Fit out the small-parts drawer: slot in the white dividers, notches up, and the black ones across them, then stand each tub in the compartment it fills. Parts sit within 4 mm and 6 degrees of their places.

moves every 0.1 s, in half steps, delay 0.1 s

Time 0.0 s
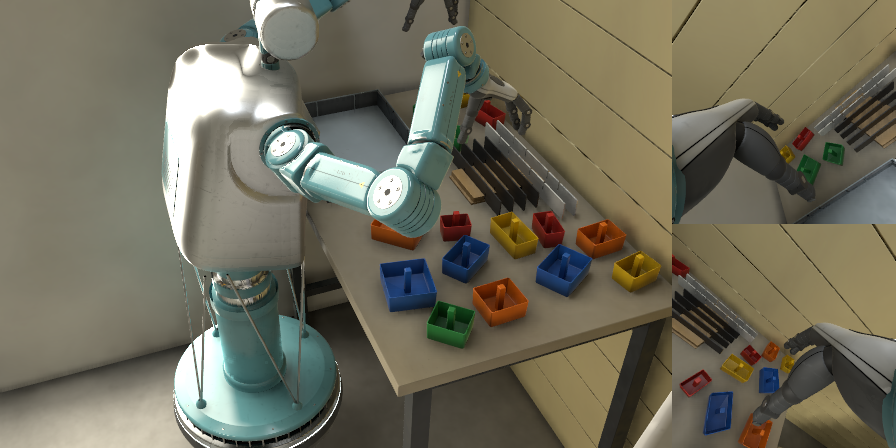C539 R566696561500600500595500531096t515488623i521606624m504606625e520688497 L548691672500600500405500469096t515512623i521394624m504394625e494686715

hold
B500497497
B500488490
B500476481
B499464472
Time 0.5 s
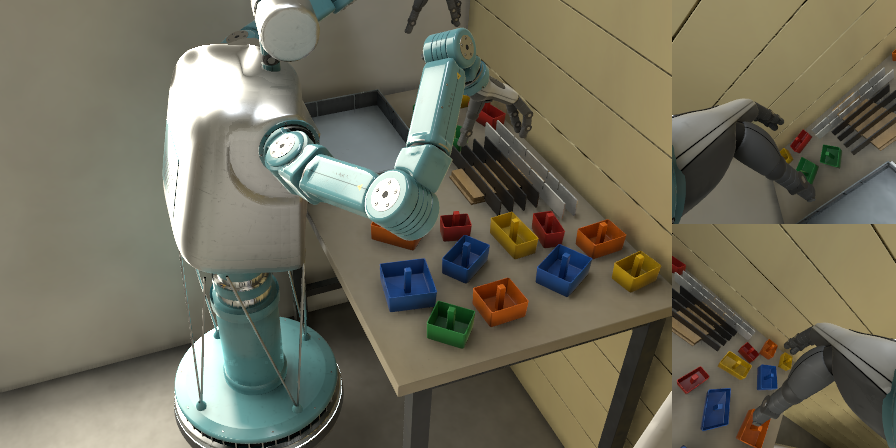C539 R566696556500600500596500529096t515488623i521606624m504606625e519688494 L550691668500600500404500471096t515512623i521394624m504394625e496686713

B499455464
B498447457
B498441453
B498438450
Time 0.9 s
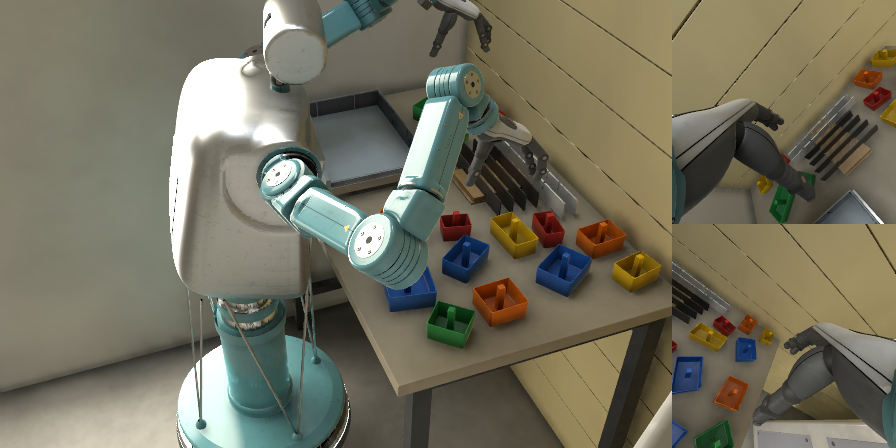C539 R565696519500600500599500517096t515488623i521606624m504606625e512688467 L562691632500600500401500483096t515512623i521394624m504394625e512686686

B498437449
B497437449
B497441452
B498447457
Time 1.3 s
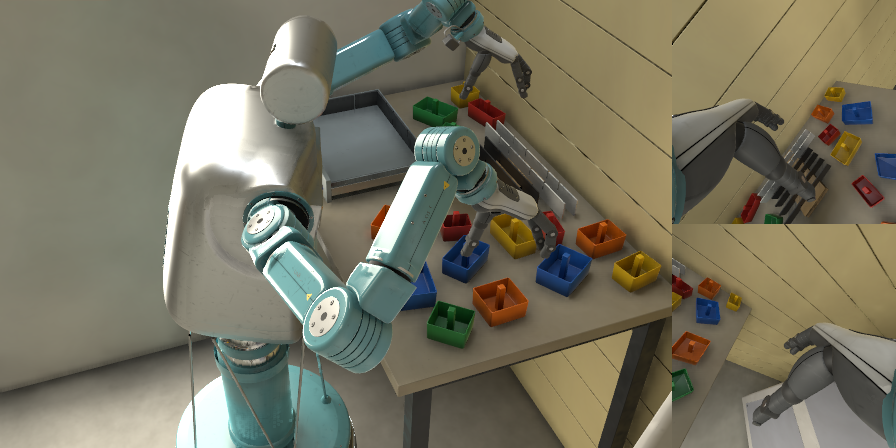C539 R556696471500600500600500501096t515488623i521606624m504606625e496688428 L572691583500600500400500499096t515512623i521394624m504394625e531686645

B499454463
B499463470
B499473478
B500485487
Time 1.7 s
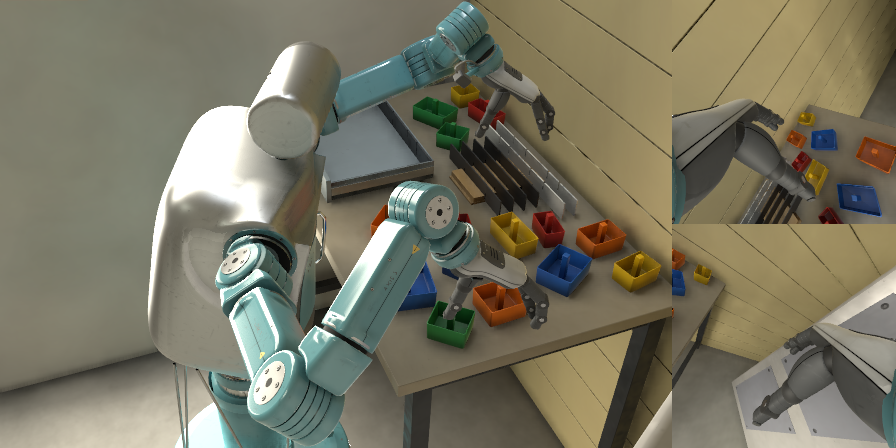C539 R546697439500600500600500491096t515488623i521606624m504606625e480688401 L574691549500600500400500509096t515512623i521394624m504394625e540686612

hold
hold
hold
hold
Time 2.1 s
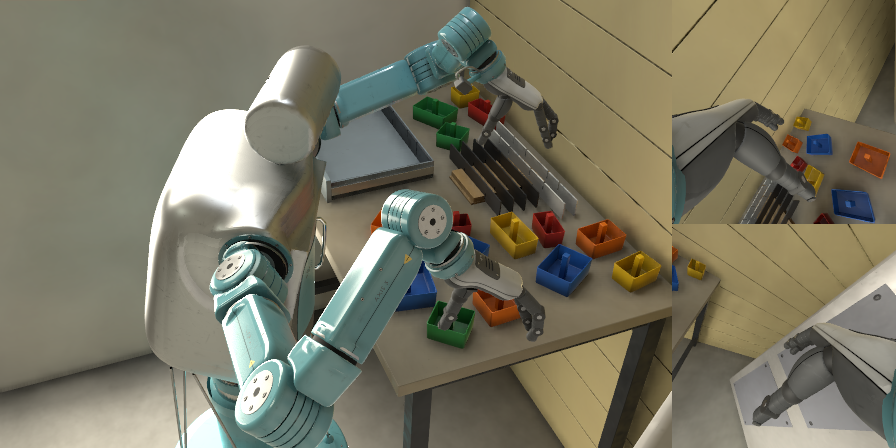C539 R545696437500600500599500489096t515488623i521606624m504606625e477688396 L574691546500600500401500511096t515512623i521394624m504394625e542686606

hold
hold
hold
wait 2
R498494500 L498494500
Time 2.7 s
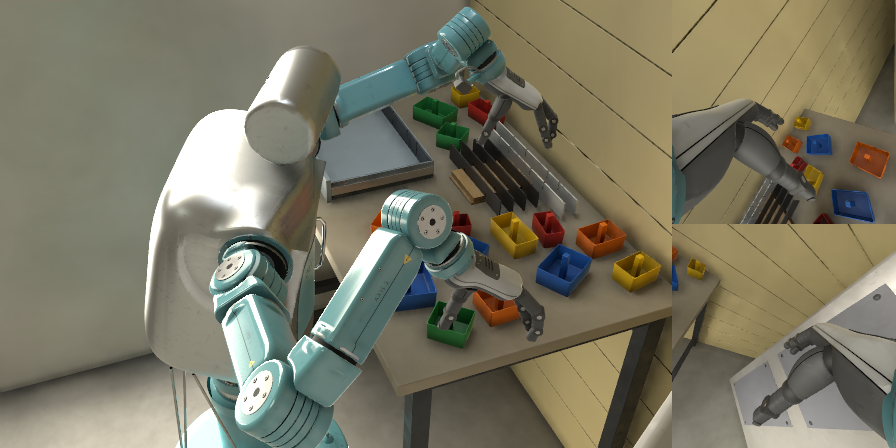C539 R545696436500600500599500489096t515488623i521606624m504606625e477688396 L574691545500600500401500511096t515512623i521394624m504394625e542686607

R498482500e507494503 L498482500e494486499
R498470500e509486504 L496468501e489472498
R496460501500500498500e511478506 L496458501500500498500e489466494
R498450500e510470508 L498452500e488462490
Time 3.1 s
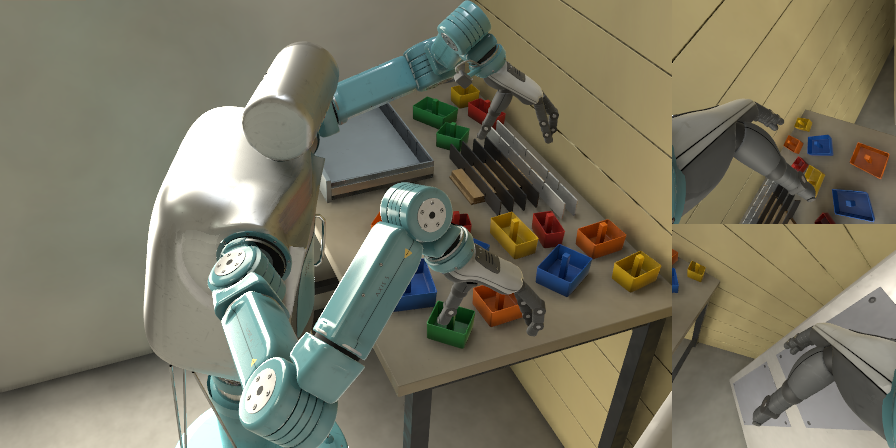C539 R544693436500600500599500489096t515488623i521606624m504606625e478687397 L573687545500600500401500511096t515512623i521394624m504394625e541682606

R500448500e508462508 L500448500e488458490
R500458500e504466507 L500458500e490466490
R500460500e503468505 L500460500e490466492
R500458500e501464506 L500458500e489462494
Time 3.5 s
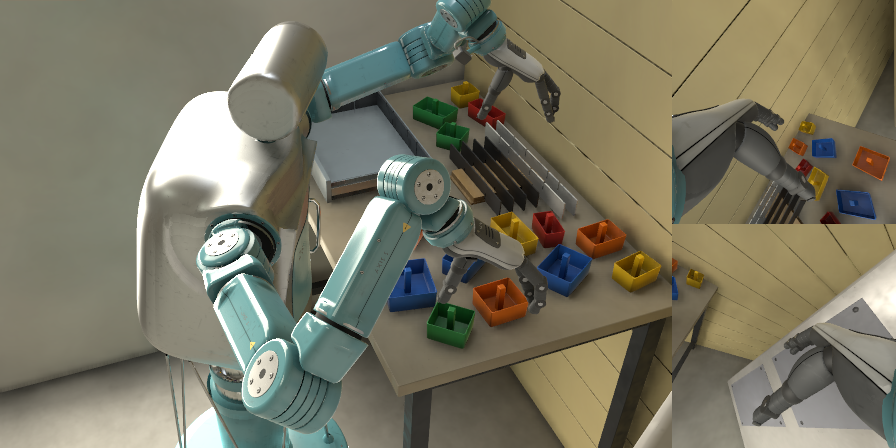C539 R544682436501600500599499489096t515488623i521606624m504606625e479680398 L573677546501600500401501511096t515512623i521394624m504394625e538674604

R500456500e501462506 L500456500e489462494
R500458500e499462506 L500458500e489462494
R502456500e502460508 L502456500e489462494
R500456500e501462506 L502458500e490462492
